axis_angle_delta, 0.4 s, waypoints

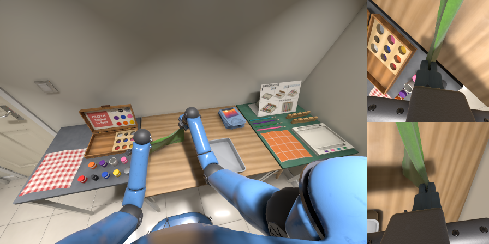R 659 -104 185, 38 19 -91, 82 38 43, 2. L 550 150 185, 39 18 -91, -82 -38 -42, 2. Base. Camera 109 -14 845, 66 -12 -74, -18 -98 0

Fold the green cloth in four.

right position: -4.1 -1.8 -2.1; rotation: 0.09 -0.13 0.99 0.7; gripper: 0.0
left position: -4.4 -1.9 -2.0; rotation: -0.38 0.03 0.93 1.0; gripper: 0.0
base: 0.0 0.0 0.0
